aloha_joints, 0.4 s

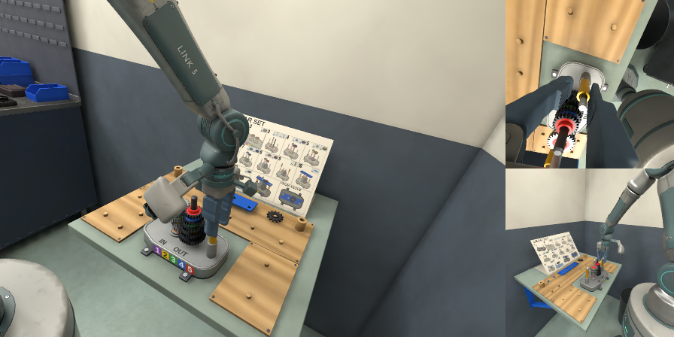R joints 49 18 124 -1 38 -116, 309 -320 119, -1 0 -100, -93 37 1, 29. Torso joints 198. Base. Camera -104 -390 503, 89 0 -45, 8 -98 16
[0.848, 0.314, 2.167, -0.019, 0.667, -2.029, 0.32, 0.198, 0.000, 0.000, 0.000]

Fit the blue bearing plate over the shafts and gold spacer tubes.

[0.852, 0.231, 2.138, -0.016, 0.778, -2.037, 0.32, 0.198, 0.000, 0.000, 0.000]
